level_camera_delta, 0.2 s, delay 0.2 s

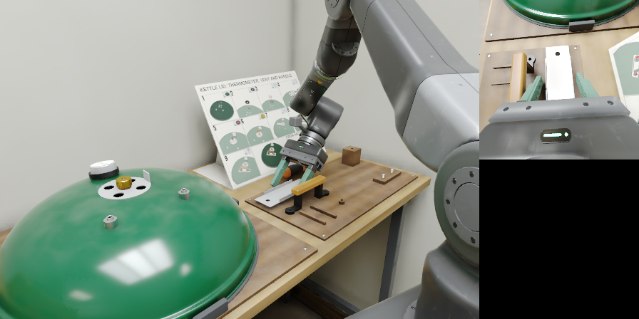R 110 387 802, -51 73 -46, -67 0 74, 68. Camera 410, -1 36 93, 100 2 0

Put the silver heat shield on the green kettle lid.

R500500501500500499460
